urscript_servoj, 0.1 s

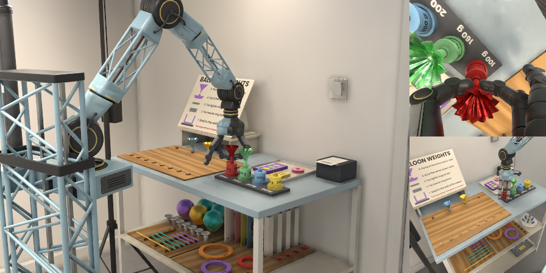R joints 38 30 22 110 -16 43 -124, 637 -221 79, 0 0 -100, -46 89 0, 7, tips 0 -19 157, 30 95 176, 0 11 159, -30 95 176. Torso joints 451. Camera -1037 -1296 584, 79 57 -20, 58 -81 -1
servoj([0.6687, 0.5260, 0.3841, 1.9117, -0.2820, 0.7531, -2.1685])
rq_move(243)
set_thumb([0.000, -0.019, 0.157])
set_index([0.030, 0.095, 0.176])
set_middle([0.000, 0.011, 0.159])
set_ring([-0.030, 0.095, 0.176])
set_torso([0.451])

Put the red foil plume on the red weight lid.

servoj([0.6672, 0.5268, 0.3829, 1.9134, -0.2840, 0.7497, -2.1667])
rq_move(255)
set_thumb([0.000, -0.019, 0.158])
set_index([0.030, 0.096, 0.176])
set_middle([0.000, 0.010, 0.159])
set_ring([-0.030, 0.096, 0.176])
